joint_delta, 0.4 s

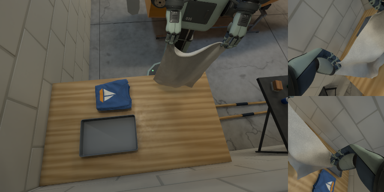R joints 170 33 55 120 59 -26 -12, 416 -136 518, 1 0 -100, 99 14 1, 0, tips 13 38 102, 18 43 104, 3 47 105, -10 42 102. L joints 161 25 73 116 72 -27 -2, 398 77 529, 0 -1 -100, -100 6 0, 0, tips 12 -38 102, 18 -49 104, 3 -50 104, -11 -47 102. Torso joints 842. Base. Camera 855 -200 982, -35 -3 -94, -16 99 3

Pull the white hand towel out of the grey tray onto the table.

R494506596584553495619500t502509496i499495498m501496498r500500500 L524576510587507494498500t502492497i499507497m500501500r500500500 B500500500
